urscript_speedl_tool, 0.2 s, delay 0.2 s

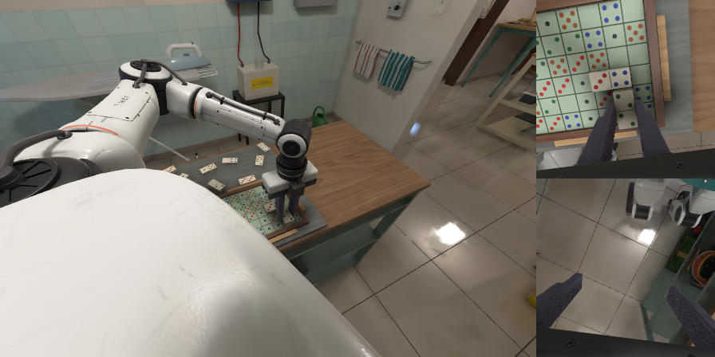R 313 263 -56, 0 100 0, -66 0 75, 128. L 52 486 330, 0 100 0, 91 1 41, 28. Base. Head 49 46. Camera 534, 0 72 69, 100 0 0

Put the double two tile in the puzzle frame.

speedl(in_tool([0.000, 0.000, 0.000, 0.00, 0.00, 0.00]), a=5) # right
rq_move(0) # right
speedl(in_tool([0.000, 0.000, 0.017, 0.00, 0.00, 0.00]), a=5) # left
rq_move(206) # left
set_base([0.000, 0.000, 0.00])
set_head([0.00, 0.00])
